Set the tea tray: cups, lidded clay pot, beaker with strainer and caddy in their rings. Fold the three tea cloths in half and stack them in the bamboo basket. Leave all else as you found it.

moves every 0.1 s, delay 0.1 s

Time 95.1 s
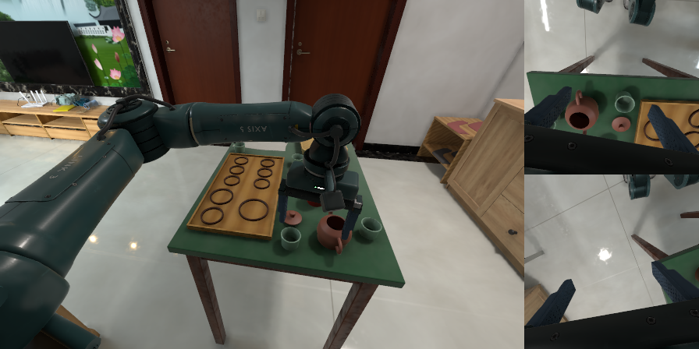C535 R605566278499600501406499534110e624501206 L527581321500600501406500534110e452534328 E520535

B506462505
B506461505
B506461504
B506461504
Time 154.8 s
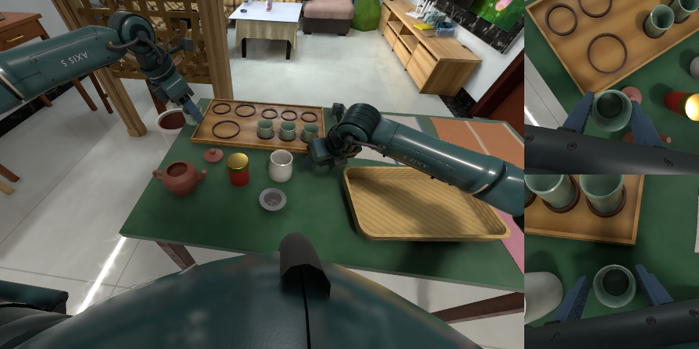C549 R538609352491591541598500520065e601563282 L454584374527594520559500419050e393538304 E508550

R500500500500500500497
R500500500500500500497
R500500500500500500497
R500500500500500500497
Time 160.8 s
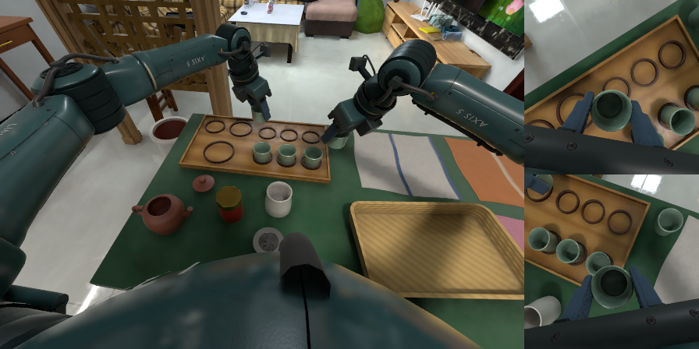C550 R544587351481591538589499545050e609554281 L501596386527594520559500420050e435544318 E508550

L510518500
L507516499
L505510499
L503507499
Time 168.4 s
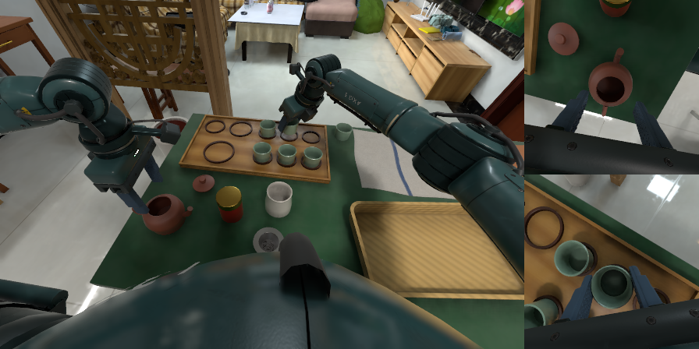C550 R520604385475591534580500559050e570556300 L445590309500600500495500400065e376539278 E508550

R500504500
R500505500500500501500
R500507500
R500507500
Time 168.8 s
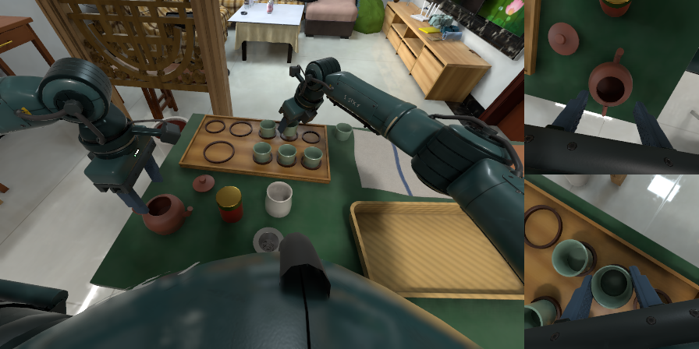C550 R520606385474590534580500559050e569557300 L445590309500600500495500400065e376539278 E508550

R500506500
R500505500
R500504500
hold
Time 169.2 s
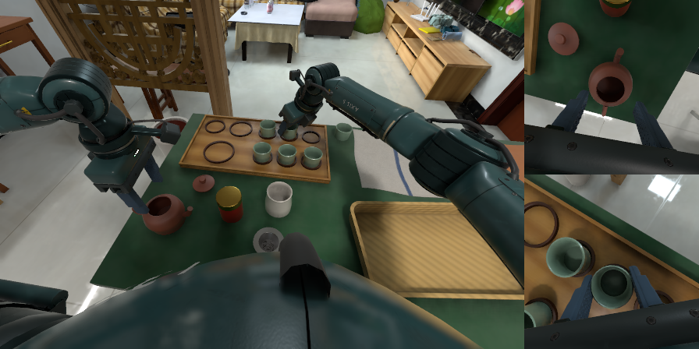C550 R520609385474590534580500559050e569558300 L445590309500600500495500400065e376539278 E508550

R500501500
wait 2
R500501500500500500514 L500501500500500500540
L500501500500500500540
L500500500500500500540
L500499500500500500536
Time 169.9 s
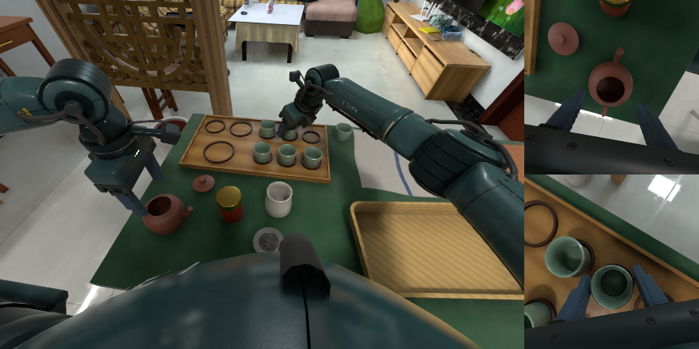C550 R520609385475590534580500559063e569558300 L445590309500600500495500400078e376539278 E508550

hold
hold
hold
hold
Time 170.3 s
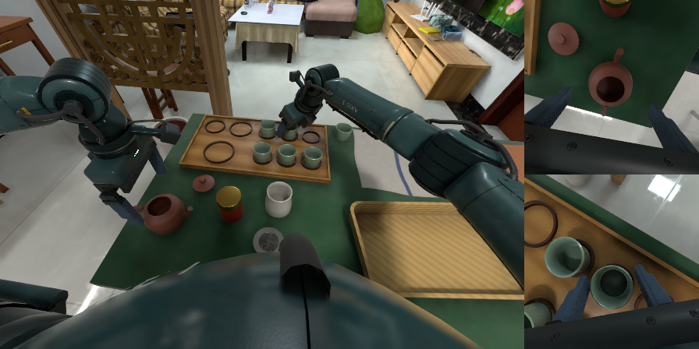C550 R520609385474590534580500559064e569558300 L445590309500600500495500400110e376539278 E508550

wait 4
R500497500 L500502500
R500494500 L500503500
R500487500 L500506500
R500482500 L500508500500501500500
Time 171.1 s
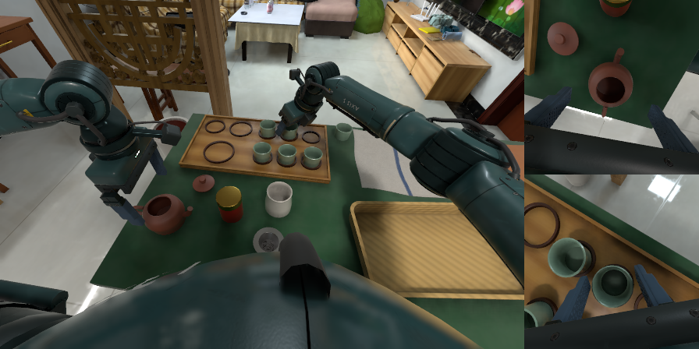C550 R520607385474590534580500559064e569558300 L445591309500600500495500400110e376539278 E508550

R501477500 L500510500e500499501
R503475500499500499500 L500511500
R512477501499499499500 L501512500
R521483501 L500513500
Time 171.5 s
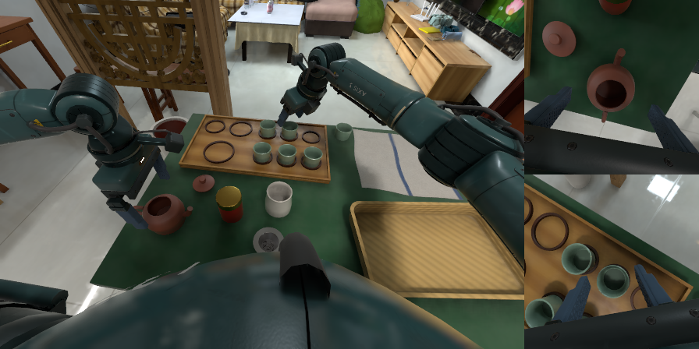C550 R521597385475591534580500560064e570553301 L445595309500600500494500400110e376540278 E508550

R531491501500498500500 L500512500500500501500
R536497501500498500500 L500512500
R538501501500498500500 L500512500
R538501501500498500500 L500512500
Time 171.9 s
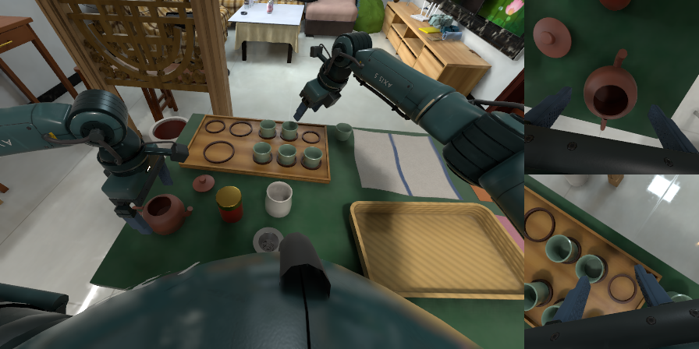C550 R534594386474591533579500562064e578551299 L445601309499600500494500400110e376541279 E508550

R538501501500497500500 L500512500
R538500501 L500512500
R538501501500498500500 L500512500
R537501501500498500500 L500512500
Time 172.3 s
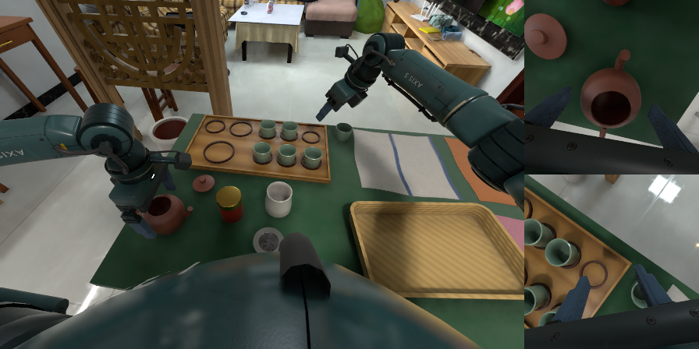C550 R550594386473591532577500564064e586552297 L445606309499600500494500400110e377543279 E508550

R531506501499498500500 L500511500
R522511501 L501509500
R512512501500499500500 L500506500
R505510500 L500504500
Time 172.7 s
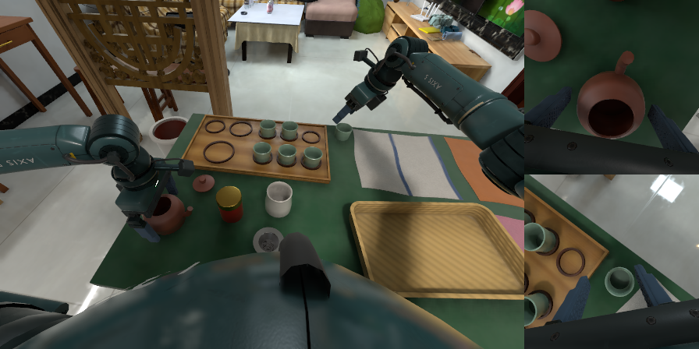C550 R562597387472591531575500566064e589552295 L445610309499600500494500400110e377544280 E508550

R500506500
L500501500
hold
hold
R500502500
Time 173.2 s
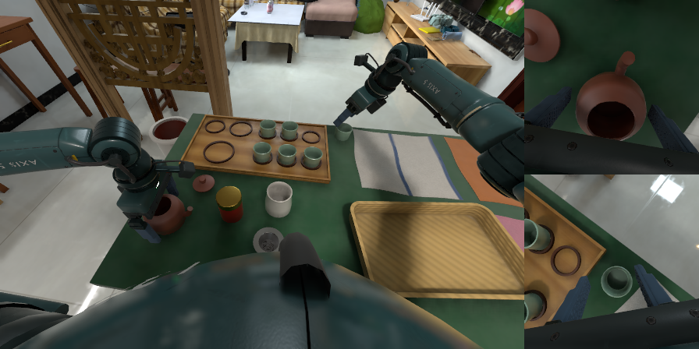C550 R562599387472591531575500566064e589553295 L445611309499600500494500400110e377545280 E508550

R500504500
R500509500
R500513500
R500517499
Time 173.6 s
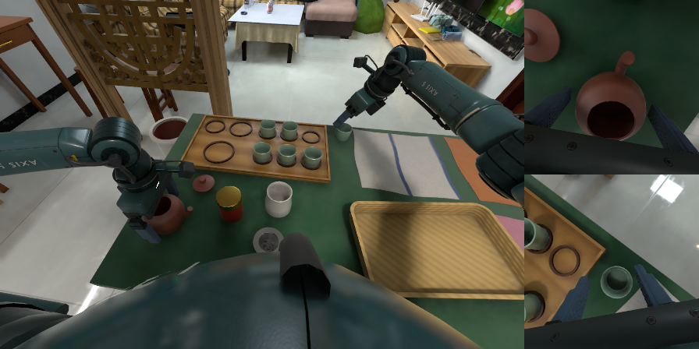C550 R562602387472591531575500566064e589555295 L445611309499600500494500400110e377545280 E508550

R501518500
R501517500
R500515500
R500510500
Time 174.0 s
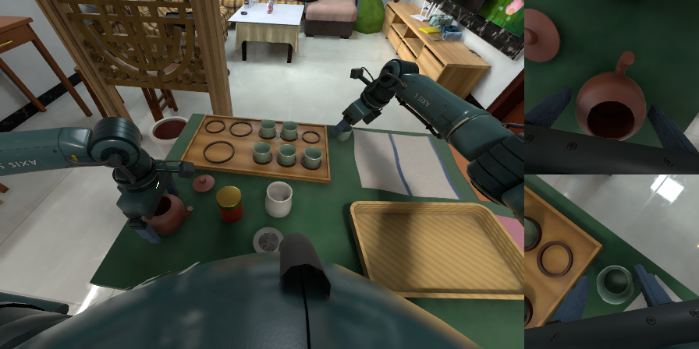C550 R563608387472591531575500566064e588557295 L445611309499600500494500400110e377545280 E508550

R500507500
hold
hold
hold
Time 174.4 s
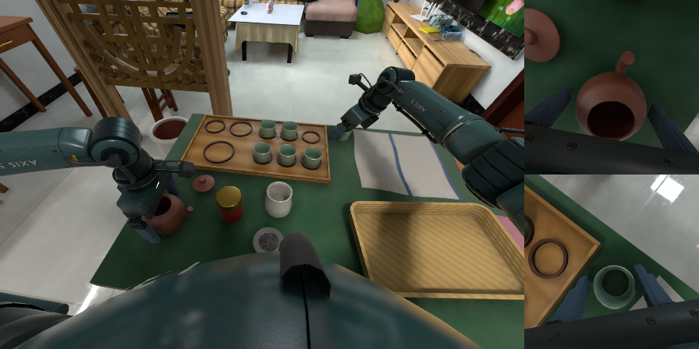C550 R563612387472591531575500566064e587558295 L445611309499600500494500400110e377545280 E508550

R500500500500500500496 L500500500500500500496
hold
R500500500500500500496 L500500500500500500496
hold
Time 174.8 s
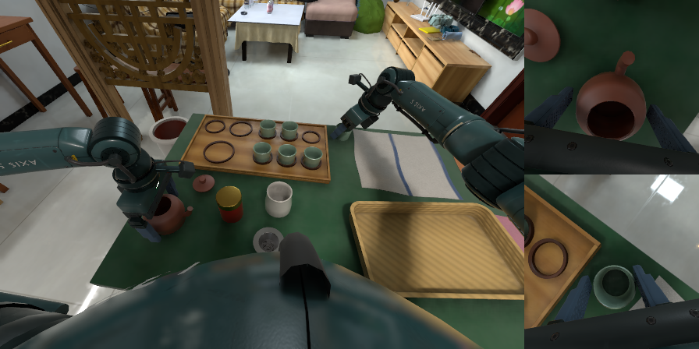C550 R563612387472591531575500566056e587558295 L445611309499600500494500400102e377545280 E508550

R500500500500500500496 L500500500500500500496
hold
R500500500500500500496 L500500500500500500496
hold
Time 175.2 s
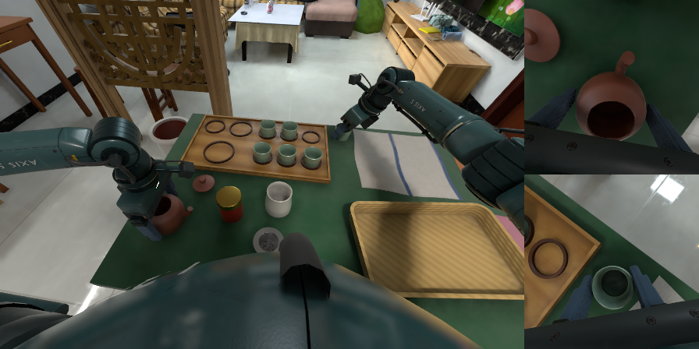C550 R563612387472591531575500566050e587558295 L445611309499600500494500400095e377545280 E508550

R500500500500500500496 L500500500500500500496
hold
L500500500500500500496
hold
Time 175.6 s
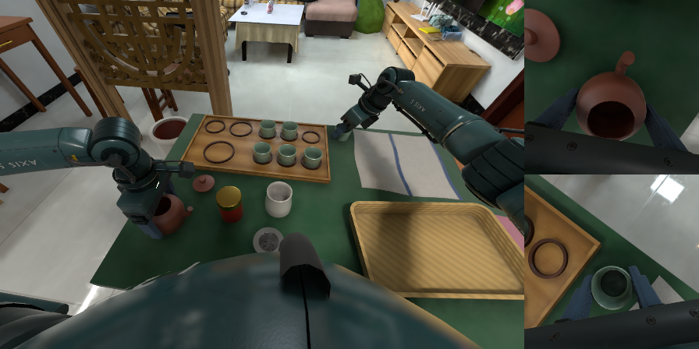C550 R563612387472591531575500566049e587558295 L445611309499600500494500400087e377545280 E508550

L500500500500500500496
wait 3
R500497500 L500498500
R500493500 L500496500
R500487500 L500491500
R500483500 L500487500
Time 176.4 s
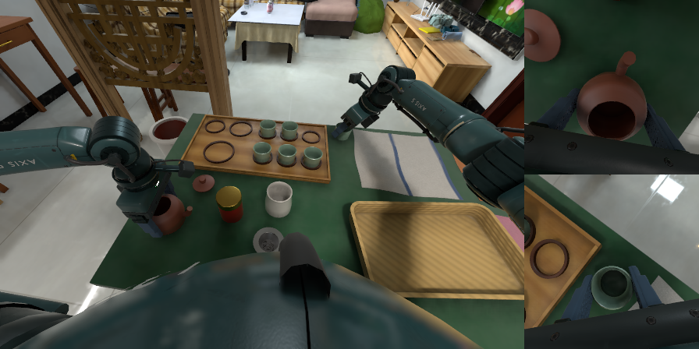C550 R563610387472591531575500566049e588557295 L445610309499600500494500400086e377544280 E508550

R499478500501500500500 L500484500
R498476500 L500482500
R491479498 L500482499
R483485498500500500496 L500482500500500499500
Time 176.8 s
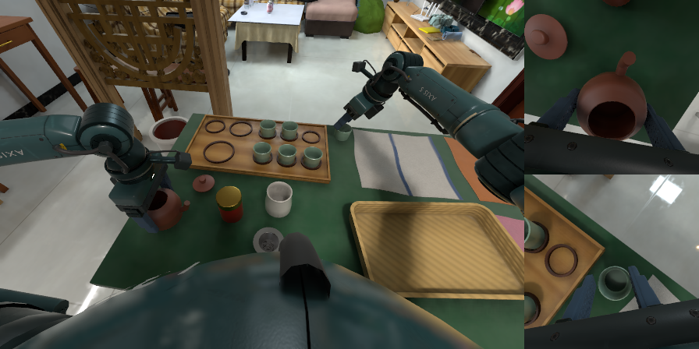C550 R562602387472591532575499566046e590554294 L445604309499600500494500400086e377543279 E508550

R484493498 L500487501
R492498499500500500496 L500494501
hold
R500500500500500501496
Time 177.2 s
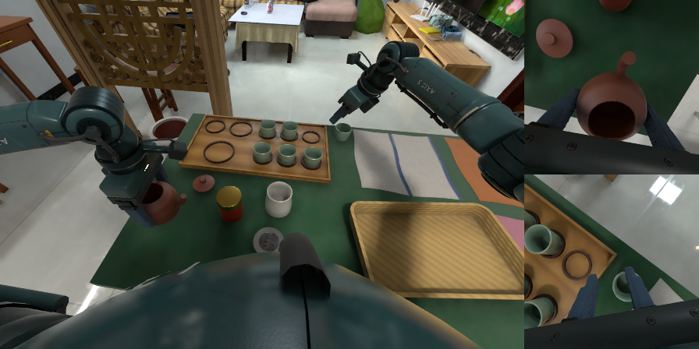C550 R557598386472591532575499566038e589553295 L445599309500600500494500400086e376541279 E508550

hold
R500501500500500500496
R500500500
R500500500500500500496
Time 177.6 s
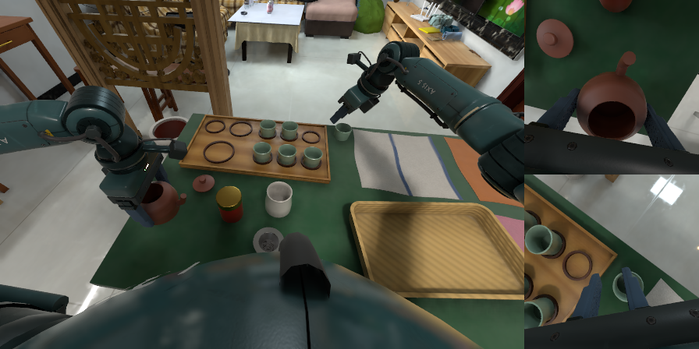C550 R557598386472590532575500566030e589553295 L445599309500600500494500400086e376541279 E508550

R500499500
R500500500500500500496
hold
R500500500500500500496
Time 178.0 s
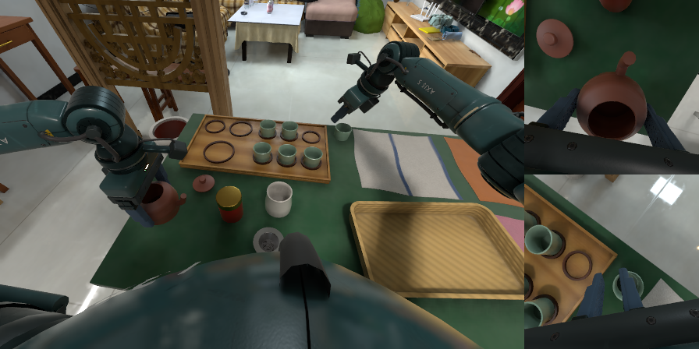C550 R557598386472590532575500566022e589553295 L445599309500600500494500400086e376541279 E508550

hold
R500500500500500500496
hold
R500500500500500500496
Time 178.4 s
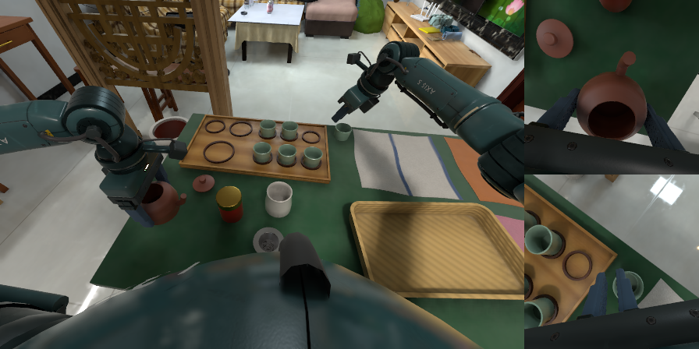C550 R557598386472590532575500566014e589553295 L445599309500600500494500400086e376541279 E508550

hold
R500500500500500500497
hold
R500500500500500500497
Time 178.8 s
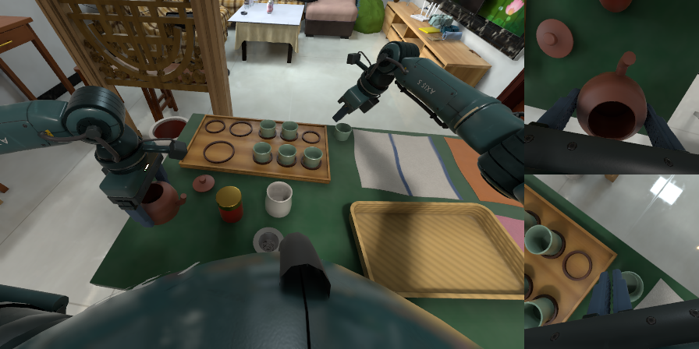C550 R557598386472590532575500566004e589553295 L445599309500600500494500400086e376541279 E508550

R500500500500500500540
R501500500500500500540
R503501500500500500540
R505502500500500500540
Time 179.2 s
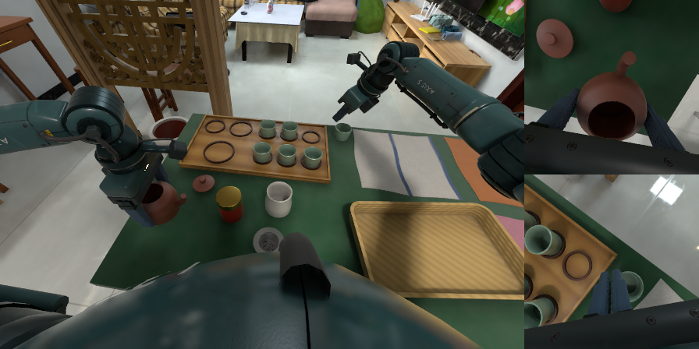C550 R557598386472590532575500566009e589553295 L445599309500600500494500400086e376541279 E508550

R506503501500500500540
R507503501500500500538
R508504501
R509506501499500500500
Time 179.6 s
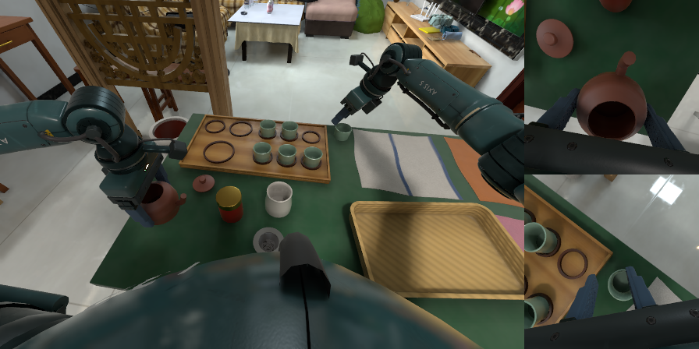C550 R560599386472590532575500566050e590554295 L445599309500600500494500400086e376541279 E508550

R507509501
R504512500
R502515500
R502516500
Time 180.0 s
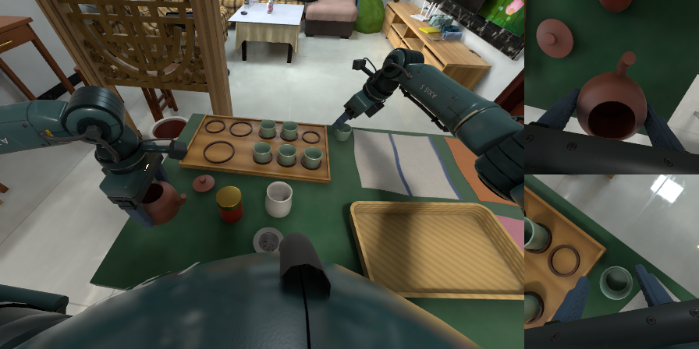C550 R562603386472591531575500566065e589555295 L445599309500600500494500400086e376541279 E508550

R500517500
R500515500
R500512500
R500508500
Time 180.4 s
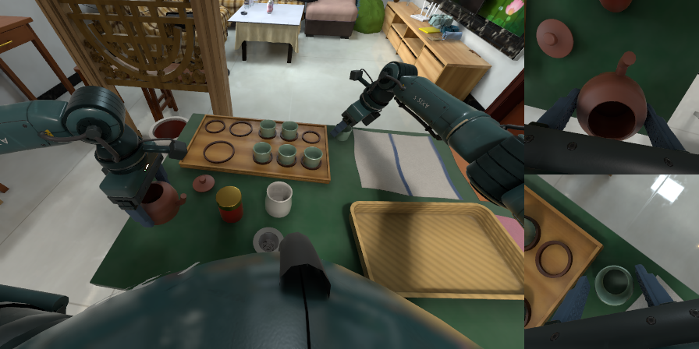C550 R562609387472591531575500566065e588557295 L445599309500600500494500400086e376541279 E508550

R500505500
R500502500
hold
hold
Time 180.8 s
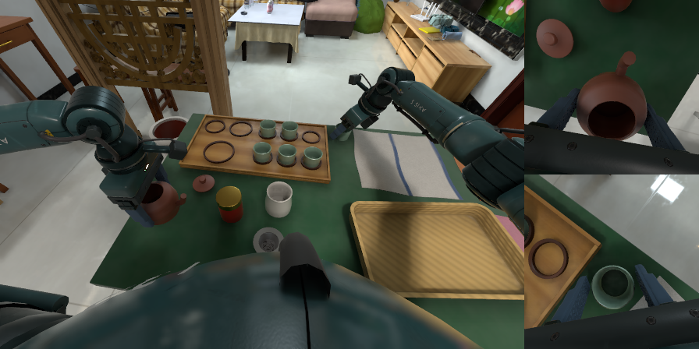C550 R562612387472591531575500566065e587558295 L445599309500600500494500400086e376541279 E508550

R500500500500500500496
hold
R500500500500500500496
hold
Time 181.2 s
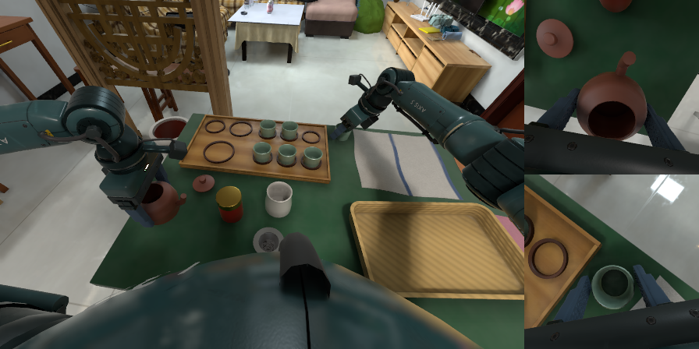C550 R562612387472591531575500566058e587558295 L445599309500600500494500400086e376541279 E508550

R500499500500500500496
hold
R500500500500500500496
hold
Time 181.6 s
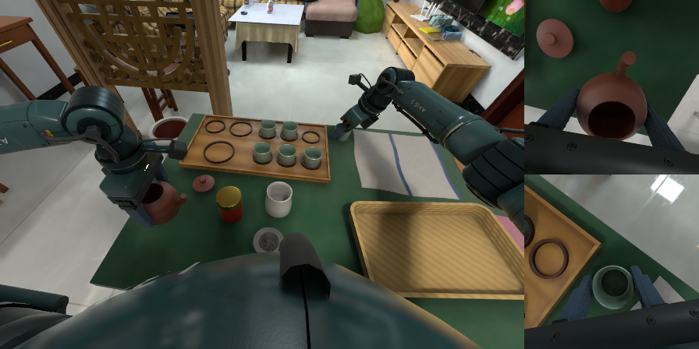C550 R562612387472591532575500566050e587558295 L445599309500600500494500400086e376541279 E508550

R500500500500500500496
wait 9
R500499500
R500497500
R500493500
R500490500
R500487500
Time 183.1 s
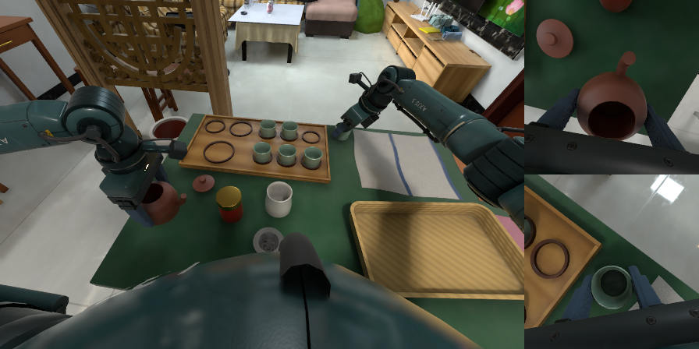C550 R562610387472591532575500566049e588557295 L445599309500600500494500400086e376541279 E508550

R500485500
R500484500
R499484500
R496485499
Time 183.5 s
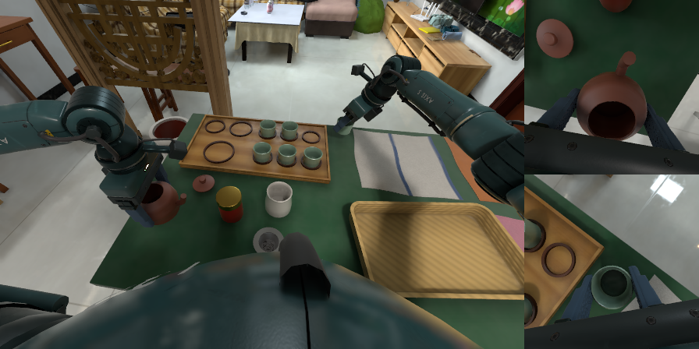C550 R562604387472591532575500566049e589555295 L445599309500600500494500400086e376541279 E508550

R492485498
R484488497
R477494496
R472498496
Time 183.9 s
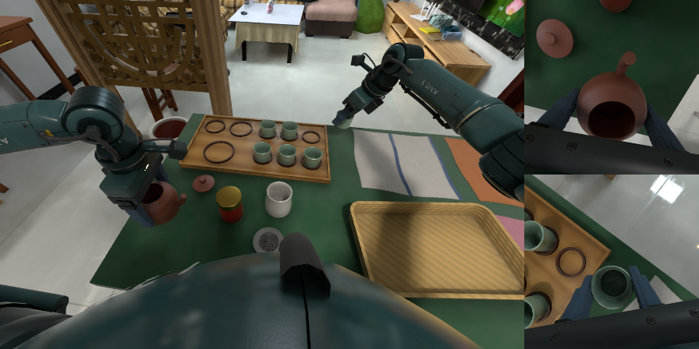C550 R559599386472591532575500566049e590553295 L445599309500600500494500400086e376541279 E508550

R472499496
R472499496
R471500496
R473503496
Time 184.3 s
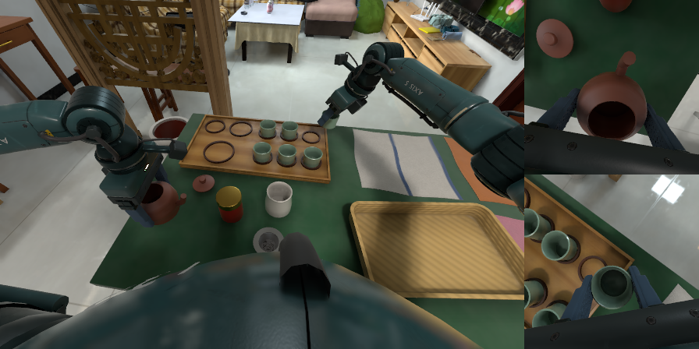C550 R545598384472591531575500566050e586554296 L445599309500600500494500400086e376541279 E508550

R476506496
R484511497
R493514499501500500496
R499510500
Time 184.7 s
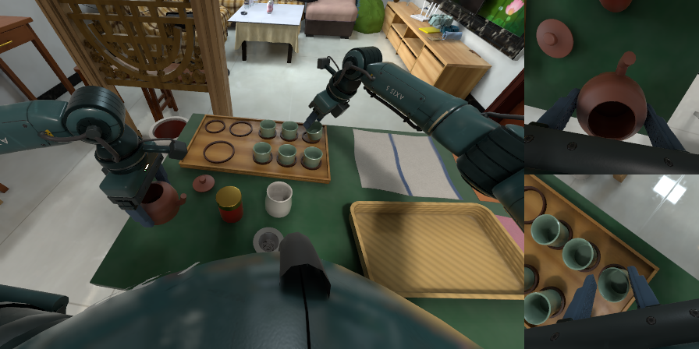C550 R537600383472591531575500566046e584555297 L445599309500600500494500400086e376541279 E508550

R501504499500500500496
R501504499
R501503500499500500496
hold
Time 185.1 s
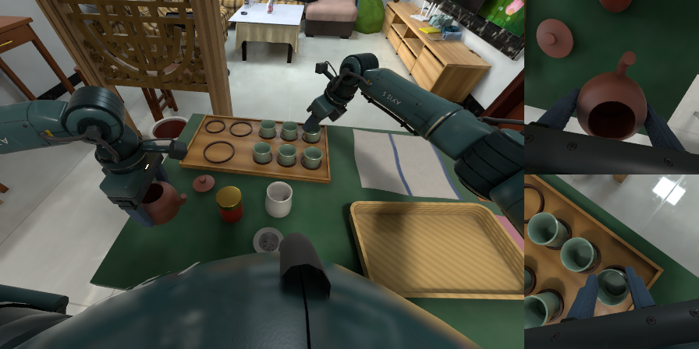C550 R537602383472590532575500566040e584556297 L445599309500600500494500400086e376541279 E508550

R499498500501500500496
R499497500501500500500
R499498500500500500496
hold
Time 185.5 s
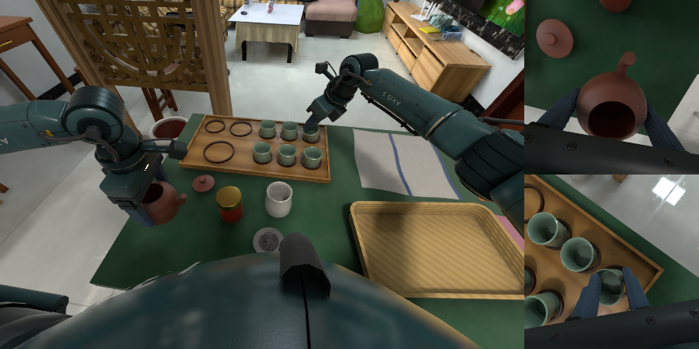C550 R537602382472590532575500566032e584556296 L445599309500600500494500400086e376541279 E508550

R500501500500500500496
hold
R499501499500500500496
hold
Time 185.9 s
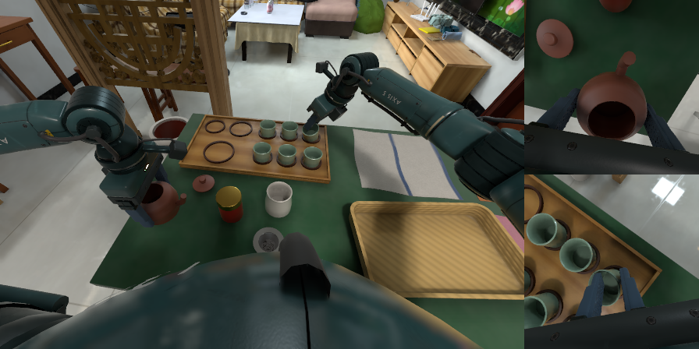C550 R537602383472590533575499566021e584556297 L445599309500600500494500400086e376541279 E508550

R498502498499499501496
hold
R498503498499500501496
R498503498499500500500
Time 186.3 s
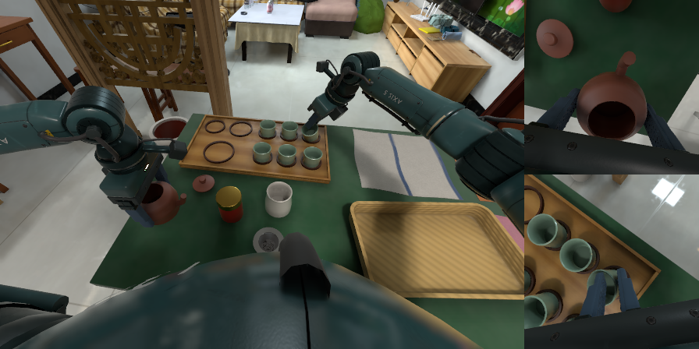C550 R537602383472590533575499566018e584556297 L445599309500600500494500400086e376541279 E508550

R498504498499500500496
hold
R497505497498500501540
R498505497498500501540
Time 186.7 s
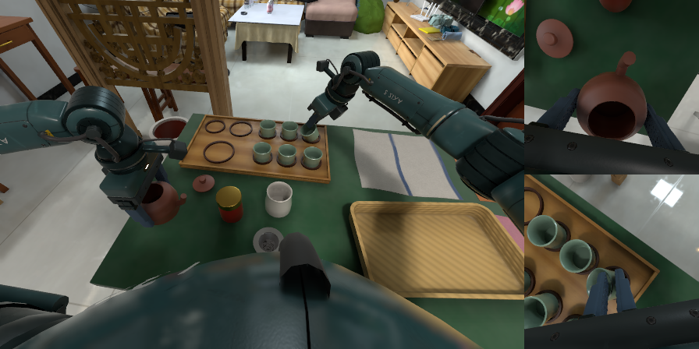C550 R537601383472590534575499566012e584556297 L445599309500600500494500400086e376541279 E508550

R498504498499499500540
R500501499499500500539
R500499500
R500499500500500500500
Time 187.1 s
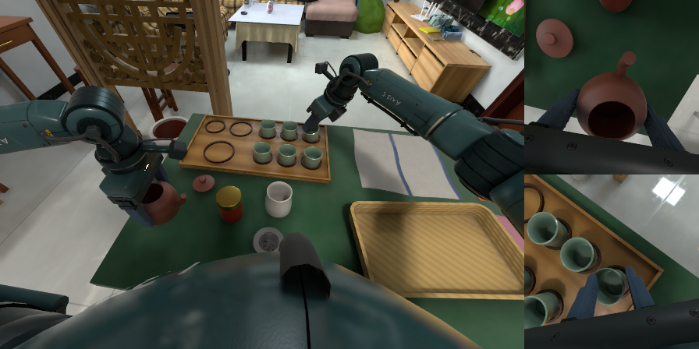C550 R537602382472591532575500566048e584556297 L445599309500600500494500400086e376541279 E508550

hold
hold
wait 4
R500499500
R500498500
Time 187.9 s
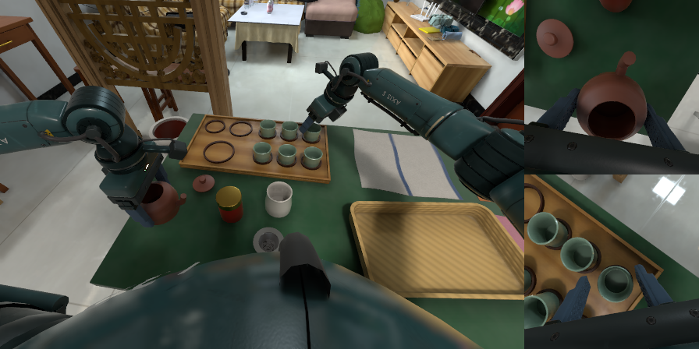C550 R537602383472590532575500566065e584556297 L445599309500600500494500400086e376541279 E508550

R500496500
R500496500
R500496500
R500496500
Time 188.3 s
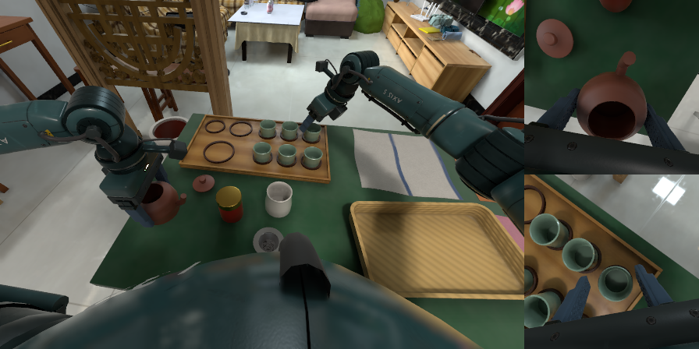C550 R537601383472590532575500566065e584556297 L445599309500600500494500400086e376541279 E508550

R500495500
R500495500
R500496500
hold
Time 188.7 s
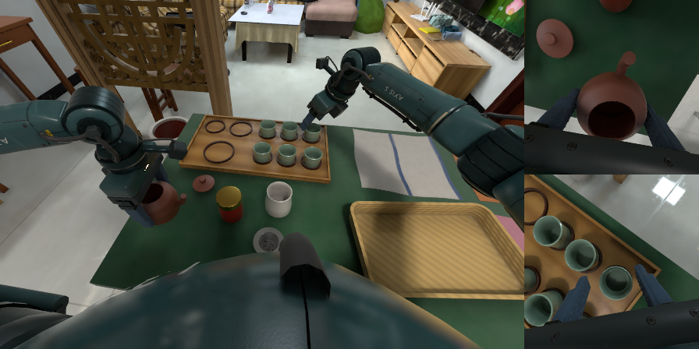C550 R537599382472590532575500566065e584555297 L445599309500600500494500400086e376541279 E508550

R500499501
hold
R500499500
hold
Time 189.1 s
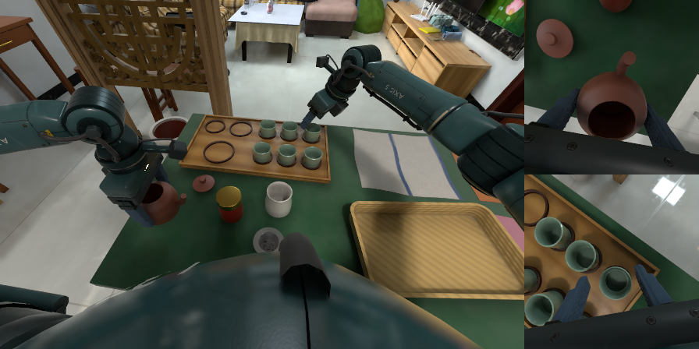C550 R537598383472590532575500566065e584554297 L445599309500600500494500400086e376541279 E508550

hold
R501497499 L501499502
R503493497 L502498505
R505487494 L504495510
R507481490 L506493515
